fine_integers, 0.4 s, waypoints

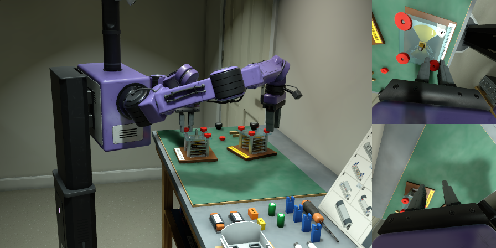R 549 -288 177, 0 0 -100, -85 -53 0, 42. L 332 -25 117, 0 0 -100, -98 21 0, 23. Base. Camera -423 -1548 673, 42 85 -30, 90 -44 2
54925,-28830,17686,27425,-15267,24,4216,33233,-2467,11677,19761,-24419,41,2313,0,0,0

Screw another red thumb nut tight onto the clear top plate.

54927,-28851,17612,27425,-15266,16,4216,33326,-2552,11709,19765,-24413,39,3613,4,-1,-4
